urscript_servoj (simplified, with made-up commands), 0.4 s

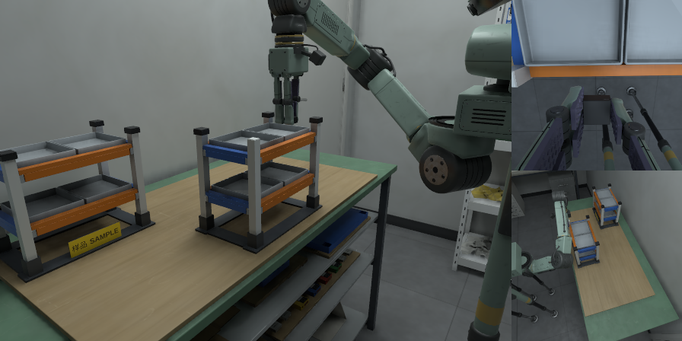R joints 33 122 -58 98 130 -112 85, 554 184 316, -2 0 -100, -3 -100 0, 26. Torso joints 612. Base. Camera 109 910 461, 57 -76 -31, -80 -60 -1
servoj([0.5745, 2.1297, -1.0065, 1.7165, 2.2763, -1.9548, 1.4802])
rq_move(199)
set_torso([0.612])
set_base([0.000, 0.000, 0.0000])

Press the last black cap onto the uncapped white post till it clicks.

servoj([0.2689, 2.1308, -1.1379, 1.5032, 2.1601, -1.9669, 1.4996])
rq_move(220)
set_base([0.000, 0.000, 0.0001])
